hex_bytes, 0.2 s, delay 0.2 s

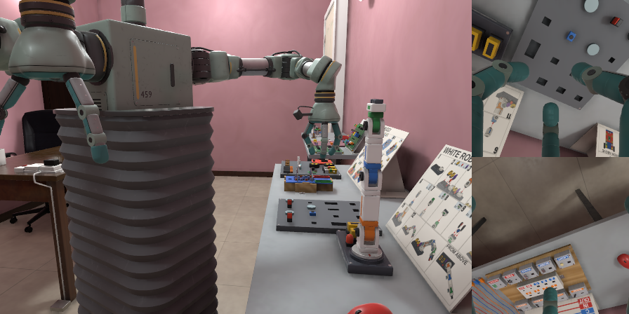R -232 64 428, 0 100 0, 90 0 44, 142, tips 0 -82 147, 71 41 147, -71 41 147. L 262 170 975, -1 100 0, -77 -1 64, 47, tips 0 32 147, 28 -16 147, -28 -15 146. Base. Camera 413, 0 18 98, 100 2 0

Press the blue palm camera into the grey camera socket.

8018047FF800800800000800800800800800800800800800774872A4B815807620A9C800800800800800800800800800800800800
